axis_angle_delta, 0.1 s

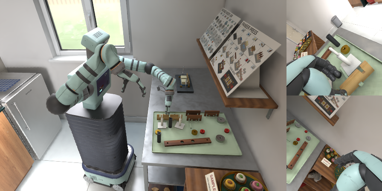R 456 -328 436, 0 0 -100, 100 0 0, 81, tips 13 -10 103, 18 89 104, 3 90 105. L 563 -1 79, 0 1 -100, -21 98 1, 28, tips 13 -19 104, 20 -60 105, 5 -59 105. Base. Camera 706 -945 874, -26 78 -57, 96 29 -4

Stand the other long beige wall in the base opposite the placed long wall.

right position: 0.0 0.0 0.0
left position: -0.1 -0.7 -0.4; rotation: -0.30 -0.12 0.95 0.2; gripper: 2.8; thumb: -0.1 0.0 0.0; index: 0.0 0.0 0.0
base: 0.0 0.0 0.0
